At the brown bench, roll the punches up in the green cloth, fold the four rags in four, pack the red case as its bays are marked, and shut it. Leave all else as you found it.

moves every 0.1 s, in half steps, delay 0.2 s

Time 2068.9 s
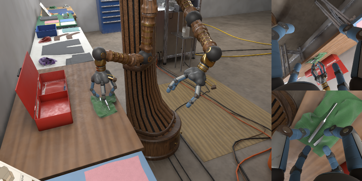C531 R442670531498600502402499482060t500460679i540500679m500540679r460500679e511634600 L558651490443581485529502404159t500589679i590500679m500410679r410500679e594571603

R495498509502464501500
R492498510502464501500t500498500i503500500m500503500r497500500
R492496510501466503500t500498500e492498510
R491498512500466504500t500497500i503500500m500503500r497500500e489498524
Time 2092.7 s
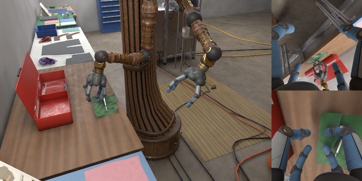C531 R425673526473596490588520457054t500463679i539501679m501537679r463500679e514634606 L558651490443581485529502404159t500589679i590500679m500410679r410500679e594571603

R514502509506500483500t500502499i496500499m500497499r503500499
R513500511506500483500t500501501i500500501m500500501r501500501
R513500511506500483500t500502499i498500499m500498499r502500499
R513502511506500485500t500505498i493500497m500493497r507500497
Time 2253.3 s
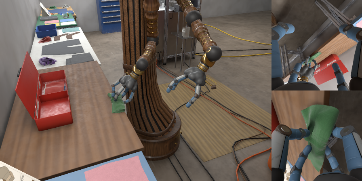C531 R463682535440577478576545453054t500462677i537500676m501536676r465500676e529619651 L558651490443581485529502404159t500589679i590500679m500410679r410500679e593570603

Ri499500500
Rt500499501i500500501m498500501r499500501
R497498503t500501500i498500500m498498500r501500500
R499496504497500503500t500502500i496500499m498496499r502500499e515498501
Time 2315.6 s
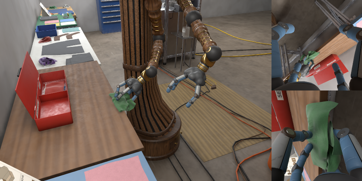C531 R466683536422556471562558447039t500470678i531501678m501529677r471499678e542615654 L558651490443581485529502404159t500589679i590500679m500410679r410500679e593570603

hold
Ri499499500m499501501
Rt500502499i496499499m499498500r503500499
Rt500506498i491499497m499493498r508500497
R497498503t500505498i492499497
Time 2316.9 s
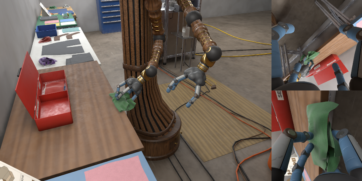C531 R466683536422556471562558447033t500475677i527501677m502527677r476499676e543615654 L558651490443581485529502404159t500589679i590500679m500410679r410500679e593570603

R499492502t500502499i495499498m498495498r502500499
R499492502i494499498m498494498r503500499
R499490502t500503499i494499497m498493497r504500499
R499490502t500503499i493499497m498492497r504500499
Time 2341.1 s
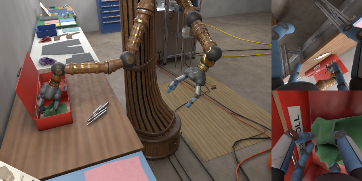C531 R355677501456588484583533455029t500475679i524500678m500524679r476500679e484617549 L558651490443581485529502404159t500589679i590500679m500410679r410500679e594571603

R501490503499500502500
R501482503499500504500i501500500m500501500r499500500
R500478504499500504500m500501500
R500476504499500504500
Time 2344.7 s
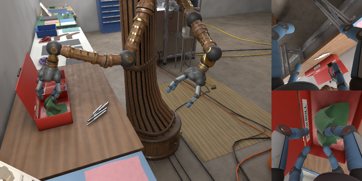C531 R366649500468594488587524457066t500457679i543500679m500543679r457500679e482613542 L558651490443581485529502404159t500589679i590500679m500410679r410500679e594571603

R512486502504500491500t500494500i506500500m500506500r494500500
R514484503504500491500t500498500i503500500m500503500r497500500
R515484501502500490500t500494500i506500500m500506500r494500500
R515486501502500490500t500498500i503500500m500503500r498500500
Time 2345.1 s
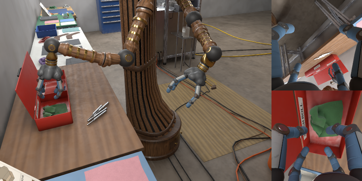C531 R370646500475596491588519457077t500452679i548500679m500548679r452500679e480611539 L558651490443581485529502404159t500589679i590500679m500410679r410500679e594571603

R515486501504500491500t500494500i506500500m500506500r494500500e492484480
R515486501504500491500t500498500i502500500m500502500r498500500e493482478
R513486500504500491500t500494500i506500500m500506500r493500500e493482478
R513488500504500491500t500495500i505500500m500505500e495482479
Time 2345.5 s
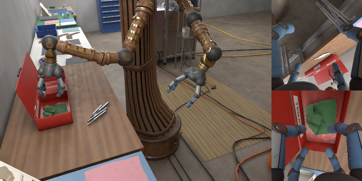C531 R373644499481598493589514457086t500447679i553500679m500553679r448500679e479608537 L558651490443581485529502404159t500589679i590500679m500410679r410500679e594571603

R508490501e497486484
hold
hold
hold
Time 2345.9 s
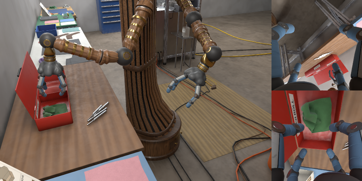C531 R376641499487599495590510458099t500441679i559500679m500559679r441500679e479606533 L558651490443581485529502404159t500589679i590500679m500410679r410500679e594571603

R495504513501498498500t500502500i498500500m500497500r503500500
R490510520501496498500t500506499i492500499m500492499r509500499
R487512523501496498500t500505500i495500500m500496500r505500500
R487512523501496498500t500505499i494500499m500494499r506500499
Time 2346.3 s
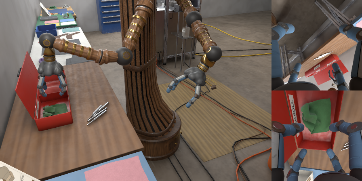C531 R376642500488599495591509459098t500441679i559500679m500558679r442500679e478605533 L558651490443581485529502404159t500589679i590500679m500410679r410500679e594571603

R487512523501496498500t500501500i499500500m500499500r501500500
R487512523501496498500t500501500i498500500m500498500r503500500e491492496
R487510523501496498500t500506499i491500498m500491498r510500498e491492495
R488510521501496498500t500504501i496500501m500496501r504500501
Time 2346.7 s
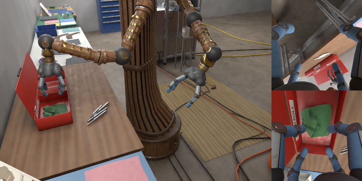C531 R373645505489599496592508462087t500446678i553500678m500553678r448500678e476606535 L558651490443581485529502404159t500589679i590500679m500410679r410500679e594571603

R487510523501496498500t500504501i497500501m500497501r502500501
R487510523501496498500t500503501i498500501m500498501r502500501
R487512523501496498500t500502499
R487512523501496498500t500506498i491500498m500491498r509500498e489490496
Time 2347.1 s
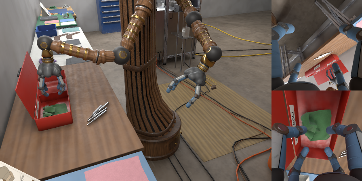C531 R370647509491600496593507465078t500451679i548500679m500548679r452500679e474605536 L558651490443581485529502404159t500589679i590500679m500410679r410500679e594571603

R487510523501496498500t500502500i499500500m500498500r502500500e489490494
R488510521501496498500t500503501i496500501m500496501r504500501
R489512524501496498500t500503501i498500501m500497501
R487510523501496498500t500504500i496500500m500496500r505500500
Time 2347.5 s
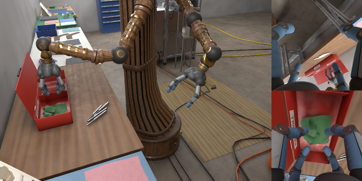C531 R368650513493600496595505468068t500455678i543500678m500543678r458500678e472604536 L558651490443581485529502404159t500589679i590500679m500410679r410500679e594571603

R487510523501496498500t500505500i495500500m500496500
R487514523501496496500t500502499i497500499m500497499r504500498
R488526521t500507497i490500496m500489496r511500496e488490498
R489538517503498497500t500504500i497500500m500497500r502500500e493488489
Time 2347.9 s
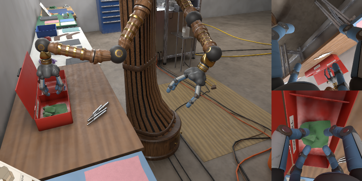C531 R365653518495600497596504471059t500460679i539500679m500539679r462500679e469604538 L558651490443581485529502404159t500589679i590500679m500410679r410500679e594571603

R493544514503496497500t500502500i496500499m500496499r503500499e491490495
R493544514501496496500t500497502i503500502m500503502r497500502
R490542515501498496500t500499501i502500501m500501501
R491542518501498496500t500504499i495500499m500495499r505500499
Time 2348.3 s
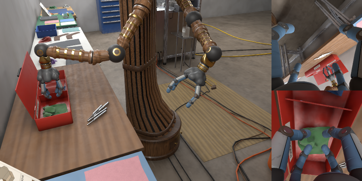C531 R363661521498600499596502473049t500464678i534500677m500533678r467500677e467602538 L558651490443581485529502404159t500589679i590500679m500410679r410500679e594571603

R494534511t500502501i500500501m500500501r499500501
R498528506t500502499i497500499m500496499r503500499
R499522502t500499501i502500501m500503501r497500501
R502522501
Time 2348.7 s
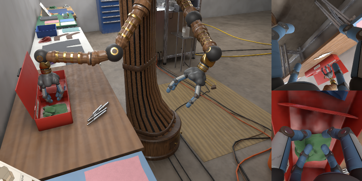C531 R362670523501600500597499474047t500466679i533500678m500532678r468500678e464602540 L558651490443581485529502404159t500589679i590500679m500410679r410500679e594571603

R502522501
R499522502
R499522504
R499522504
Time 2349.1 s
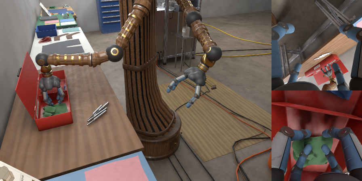C531 R362675523500600500597500474050t500465679i534500679m500534679r466500678e464603541 L558651490443581485529502404159t500589679i590500679m500410679r410500679e594571603

hold
R501504503
hold
hold
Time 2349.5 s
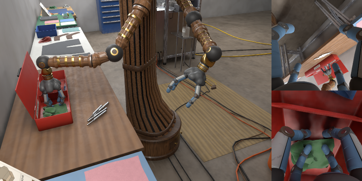C531 R362679523500600500597500474050t500465679i534500679m500534679r466500678e464603542 L558651490443581485529502404159t500589679i590500679m500410679r410500679e594571603

R499500504
R499502504
hold
hold
hold
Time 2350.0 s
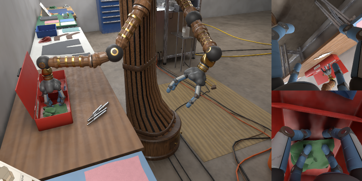C531 R362680523500600500597500474050t500465679i534500679m500534679r466500678e464603542 L558651490443581485529502404159t500589679i590500679m500410679r410500679e594571603

hold
R501500503
R501502503
hold
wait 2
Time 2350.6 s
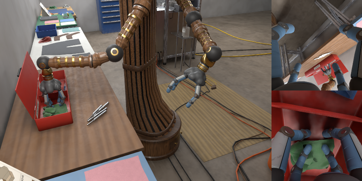C531 R362680523500600500597500474050t500465679i534500679m500534679r466500678e464603542 L558651490443581485529502404159t500589679i590500679m500410679r410500679e594571603

R499500504
hold
R499500502
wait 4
R499500502
R499502502
hold
hold
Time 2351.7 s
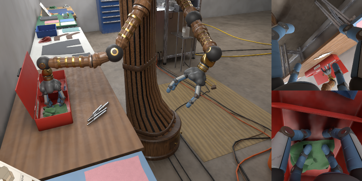C531 R362681523500600500597500474050t500465679i534500679m500534679r466500678e464603542 L558651490443581485529502404159t500589679i590500679m500410679r410500679e594571603

Rr499501501
Rt500502500i499500500m500498500r501500500
Rt500506498i493500498m500493498r507500498
Rt500510496i487500495m500486495r513500495
R500500504t500511496i485500494m500485494r515500494
Rt500499502i502500502m500502502r498500502
Rt500496502i505500503m500505503r495500503
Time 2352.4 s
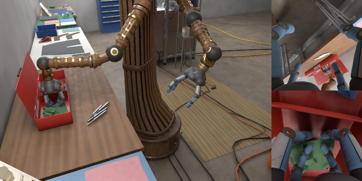C531 R362681523500600500597500474033t500473676i525500675m500525676r475500676e464603542 L558651490443581485529502404159t500589679i590500679m500410679r410500679e594571603

Rt500500501i500500501m500500501r500500501
Rt500499501i502500501m500501501r498500501
Rt500504499i495500498m500494498r505500498
Rt500509496i489500495m500488494r511500495
Rt500510495i486500494m500486493r513500494
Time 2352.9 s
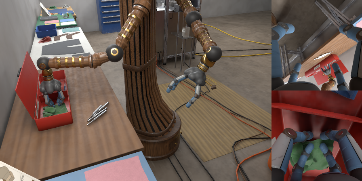C531 R362681523500600500597500474033t500473678i526500677m500525677r474500677e464603543 L558651490443581485529502404159t500589679i590500679m500410679r410500679e594571603

Rt500512494i483500491m500483491r517500491
Rt500493504i509500506m500510506r491500506
Rt500493504i508500505m500509505r492500505
Rt500499501i500501501m500500501r500501501
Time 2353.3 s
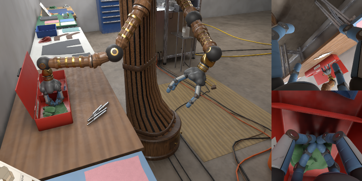C531 R362681523500600500597500474006t500485672i512499671m500511670r488499670e464603543 L558651490443581485529502404159t500589679i590500679m500410679r410500679e594571603

Rt500497502i505500503m500506503r494500503
Rt500502499i497500499m500497499r503500499
Rt500497503i505500504m500506504r495500504
Rt500501500i498500500m500499500r501500500
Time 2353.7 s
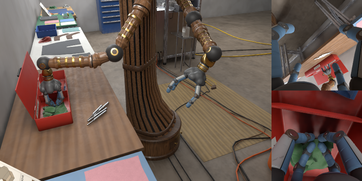C531 R362681523500600500597500474022t500478677i519500676m500519676r480500676e464603543 L558651490443581485529502404159t500589679i590500679m500410679r410500679e594571603

Rt500506497i490500495m500491495r509500495
Rt500502501i500500501m500500501r500500501
Rt500501500i499500500m500499500r501500500
Rt500496503i506500504m500506504r494500504
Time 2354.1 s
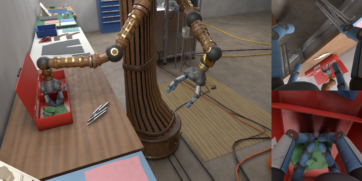C531 R362681523500600500597500474015t500481676i515500675m500516674r484500675e464603543 L558651490443581485529502404159t500589679i590500679m500410679r410500679e594571603

Rt500501500i499500500m500499500r501500500
Rt500507497i491500495m500492496r508500496
Rt500502501i500500501m500499502r500500502
Rt500503499i495500498m500496498r504500498
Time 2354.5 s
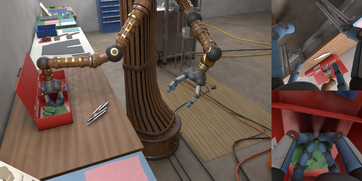C531 R362681523500600500597500474018t500480678i517500677m500518677r482500677e464603543 L558651490443581485529502404159t500589679i590500679m500410679r410500679e594571603

Rt500507496i489500494m500489494r511500494
Rt500514491i479500487m500480487r520500487
Rt500514492i480500487m501480487r520500488
Rt500514491i481501487m501480486r521499486
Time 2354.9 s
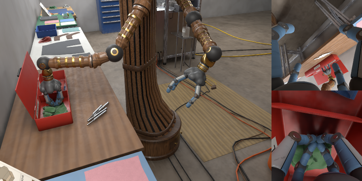C531 R362681523500600500597500474006t500486675i510499674m499512674r489500674e464603543 L558651490443581485529502404159t500589679i590500679m500410679r410500679e594571603

Rt500515491m502479486r522500485
Ri481501487
hold
R499498502
Ri481501486
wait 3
R500496504
R501490503
R500484500r522499485
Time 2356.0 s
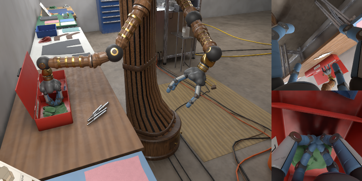C531 R362680523500600500597500474004t500487676i507499673m499511674r489501674e464603542 L558651490443581485529502404159t500589679i590500679m500410679r410500679e594571603

R501478498
R501470498
R501464498
R501460498
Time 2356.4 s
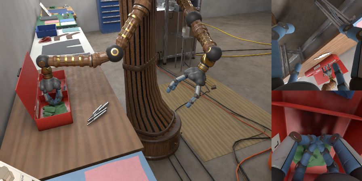C531 R362677523500600500597500474004t500487676i507499673m499511674r489501675e464603542 L558651490443581485529502404159t500589679i590500679m500410679r410500679e594571603

R503462499e497488484
R500474500
hold
hold
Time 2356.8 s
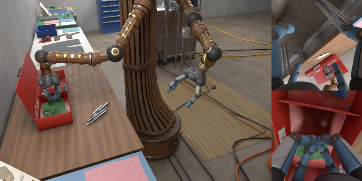C531 R363669522500600499597500475004t500487676i507499673m499511674r489501675e465602540 L558651490443581485529502404159t500589679i590500679m500410679r410500679e594571603

hold
hold
R501496498499502502500i483501488m501480486r521499486
R500494494t500513492i484501489m501481488r519499487
R502492490499504502500t500512493i486501490m501483489r518499488
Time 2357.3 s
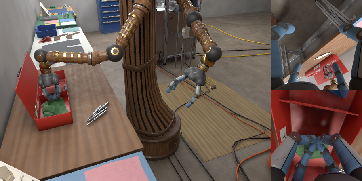C531 R362668522500600500597500474004t500487676i507499673m499511674r489501675e465602539 L558651490443581485529502404159t500589679i590500679m500410679r410500679e594571603

R502492490499504502500i486501491r517499489
R502492490499504502500t500508495i492501495m501489493r512499493
R501492492497504503500t500499500i505501502m501501500r499499500
R499492491t500493503i514501505m501510504r491500504
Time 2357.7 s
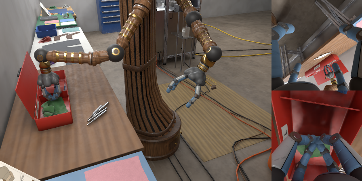C531 R363667519498600499596501472005t500487676i507499673m499511674r489501675e466602538 L558651490443581485529502404159t500589679i590500679m500410679r410500679e594571603

R501492492499504502500t500492503i514501505m501510504r489500504
R501490492499504502500t500491502i513500504m500510503r488500503
R501492492499504502500t500496501i505500502m500505502r495500502
R500498487497504501500t500495500i506500501m500506501r494500501
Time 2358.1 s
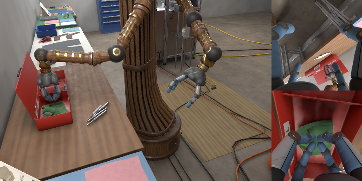C531 R363666517497600498595503469018t500481678i518500677m500518677r482500677e467602537 L558651490443581485529502404159t500589679i590500679m500410679r410500679e594571603

R502502484497504501500t500498500i503500500m500503500r497500500
R502504484499504502500t500495500i506500500m500506500r494500500
R502504484t500498500i502500500m500502500r498500500
R502504484499504502500t500494500i506500500m500506500r494500500
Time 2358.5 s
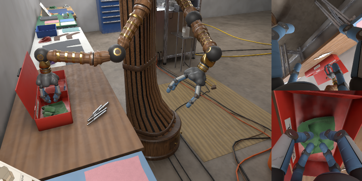C531 R363665514495600497594504466031t500474679i525500679m500525679r475500679e468602536 L558651490443581485529502404159t500589679i590500679m500410679r410500679e594571603

R502502484t500498500i502500500m500502500r498500500
R502502484499504502500t500494500i507500500m500507500r494500500
R502504484499504502500t500498500i503500500m500503500r497500500
R502504484497504501500t500494500i507500500m500507500r493500500
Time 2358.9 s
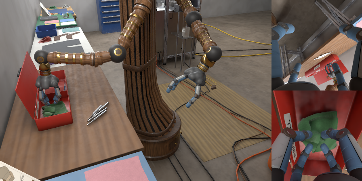C531 R363666509494600497593505464041t500469679i530500679m500530679r470500679e469601535 L558651490443581485529502404159t500589679i590500679m500410679r410500679e594571603

R500504483497504501500t500498500i502500500m500502500r497500500
R500504483500504500500t500494500i506500500m500506500r494500500
R502502484500504500500t500498500i502500500m500502500r498500500
R502502484499504502500t500494500i506500500m500507500r494500500
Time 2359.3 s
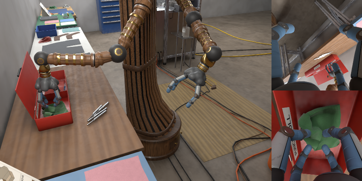C531 R364667505493600497592505461052t500464679i536500679m500536679r464500679e470601534 L558651490443581485529502404159t500589679i590500679m500410679r410500679e594571603

R501504485499504502500i505500500m500505500
R501512492
R501518498
R499524502
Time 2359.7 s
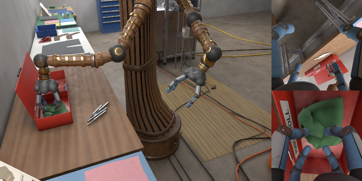C531 R364668501492600497591506458063t500459679i541500679m500541679r459500679e470600532 L558651490443581485529502404159t500589679i590500679m500410679r410500679e594571603

R499522504
R500524504
R500524504
R499522502
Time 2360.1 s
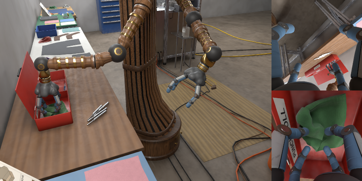C531 R364673500492600497591506458065t500458679i543500679m500543679r458500679e469600533 L558651490443581485529502404159t500589679i590500679m500410679r410500679e594571603

R499520502
R499512502
hold
hold
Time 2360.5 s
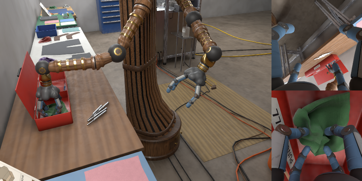C531 R364679500492600497591506458066t500458679i543500679m500543679r458500679e469601534 L558651490443581485529502404159t500589679i590500679m500410679r410500679e594571603

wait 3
R501500503
hold
R501498503
hold
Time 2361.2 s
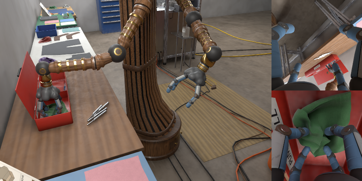C531 R364679500492600497591506458066t500458679i543500679m500543679r458500679e469601534 L558651490443581485529502404159t500589679i590500679m500410679r410500679e594571603

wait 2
Rt500501500i499500500m500498500r501500500
Rt500506498i491500497m500491497r509500497
Rt500512496i484500494m500484494r516500494
Rt500513495i481500493m500482493r519500493
Rt500516493i479500490m500479490r521500490
Rt500511496i485500494m500485494r515500494
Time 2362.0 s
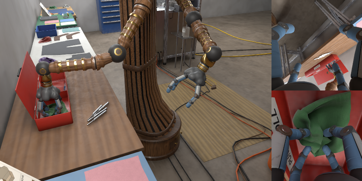C531 R364679500492600497591506458051t500464677i535500676m500535676r466500676e469601534 L558651490443581485529502404159t500589679i590500679m500410679r410500679e594571603

R499500504t500509497i488500495m500488495r512500495
Rt500504500i495500500m500495500r505500500
Rt500505499i495500499m500494499r506500499
R499498502t500503500i497501500m500496499r504501499
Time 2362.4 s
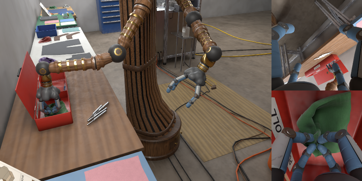C531 R364679500492600497591506458016t500479671i515500668m500515668r485500668e469601534 L558651490443581485529502404159t500589679i590500679m500410679r410500679e594571603

Rt500505499i493501498m500492497r508501497
R499500502i494501498m499493497r507501497
Rt500507497i490501495m499488494r511501494
Rt500508497i489501495r512501494
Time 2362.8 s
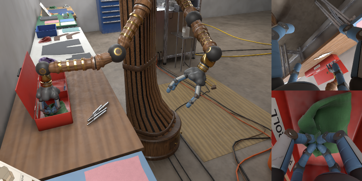C531 R364679500492600497591506458011t500483672i513499670m501514670r487499670e469601534 L558651490443581485529502404159t500589679i590500679m500410679r410500679e594571603

Ri489501494m499487493r513501493
R497500501t500509496i487501493m499486492r514501492
Rt500510495i486501492m499484491r515501491
Rr516501491
Rt500510494i485501491m499483490
Rt500511494r517501490
hold
Ri484501490
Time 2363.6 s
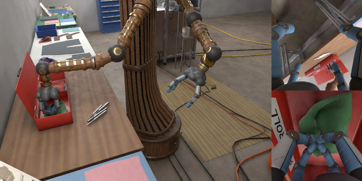C531 R364679500492600497591506458009t500484674i512499672m501513672r487499672e468600534 L558651490443581485529502404159t500589679i590500679m500410679r410500679e594571603

R499502502m499482489r517501489
Rt500512493
R497504501
Rr518501489
R499502502i483501490
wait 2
R499494502i483501489
R499488502499500502500
R499482502m499481488e505498491
